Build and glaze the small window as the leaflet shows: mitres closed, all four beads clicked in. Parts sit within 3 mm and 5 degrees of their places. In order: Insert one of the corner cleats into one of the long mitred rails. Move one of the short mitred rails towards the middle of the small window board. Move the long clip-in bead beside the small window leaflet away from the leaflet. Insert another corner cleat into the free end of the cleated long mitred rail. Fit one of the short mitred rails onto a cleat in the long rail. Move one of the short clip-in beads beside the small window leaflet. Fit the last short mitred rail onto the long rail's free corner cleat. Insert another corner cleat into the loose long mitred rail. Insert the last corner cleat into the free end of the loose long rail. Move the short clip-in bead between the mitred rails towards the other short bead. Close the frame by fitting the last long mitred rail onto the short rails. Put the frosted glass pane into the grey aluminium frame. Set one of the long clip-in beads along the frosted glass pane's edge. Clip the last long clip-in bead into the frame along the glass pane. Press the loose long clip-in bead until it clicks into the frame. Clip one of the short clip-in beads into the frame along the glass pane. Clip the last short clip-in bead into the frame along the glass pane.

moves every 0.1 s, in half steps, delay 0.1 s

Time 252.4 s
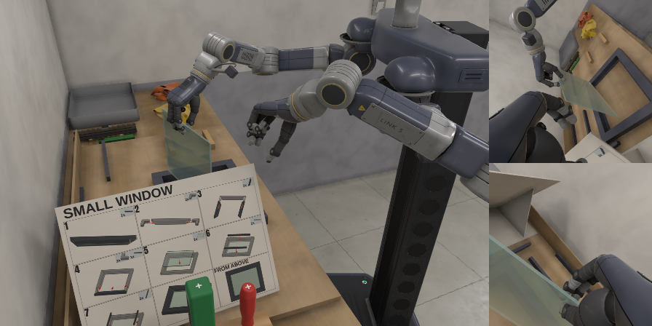C531 R458620498492599494422490438000t516539624i524555625m506554624r490542556l478541551e518599582 L510605441458590493545514412048t515485624i524422625m506421625r490460566l478461559e606589389

R504524505e502510506
R503524503500500500500e503512503
R504524502e503518500
R503522500500502500500e502512499
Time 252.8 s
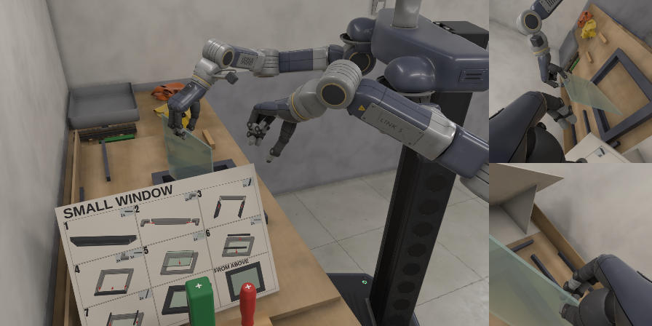C531 R458626498492599493423489437000t516539624i524555625m506554624r490542556l478541551e519602584 L510605441458590493545514412048t515485624i524422625m506421625r490460566l478461559e606589389

R497512500500506500500e500502497
R493500501500508500500
R493496498500508500500
R493494498498508501500
